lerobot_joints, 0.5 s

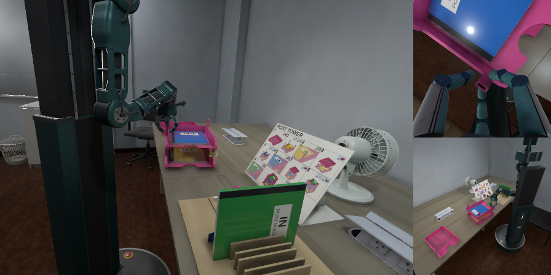R joints -78 -11 123 39 -66 137, 54 346 951, -16 29 -94, 48 -81 -33, 31, tips 0 -24 153, 21 12 153, -20 12 153. Torso joints 789. Base. Camera 584 -561 1211, -32 91 -27, 94 35 7
{"j1.pos": -78.4, "j2.pos": -10.9, "j3.pos": 122.7, "j4.pos": 38.8, "j5.pos": -66.0, "j6.pos": 136.9, "grip.pos": 21, "thumb_x.pos": 0.0, "thumb_y.pos": -23.7, "thumb_z.pos": 152.7, "index_x.pos": 20.6, "index_y.pos": 11.9, "index_z.pos": 152.6, "middle_x.pos": -20.4, "middle_y.pos": 11.8, "middle_z.pos": 152.6, "t1.pos": 788.7, "forward.pos": 0.0, "left.pos": 0.0, "turn_left.pos": 0.0}

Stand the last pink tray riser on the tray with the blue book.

{"j1.pos": -73.4, "j2.pos": -8.2, "j3.pos": 134.9, "j4.pos": 33.6, "j5.pos": -90.3, "j6.pos": 120.6, "grip.pos": 24, "thumb_x.pos": 0.0, "thumb_y.pos": -26.6, "thumb_z.pos": 152.6, "index_x.pos": 22.6, "index_y.pos": 12.9, "index_z.pos": 152.6, "middle_x.pos": -22.4, "middle_y.pos": 12.8, "middle_z.pos": 152.6, "t1.pos": 788.7, "forward.pos": -0.1, "left.pos": 0.0, "turn_left.pos": 0.0}
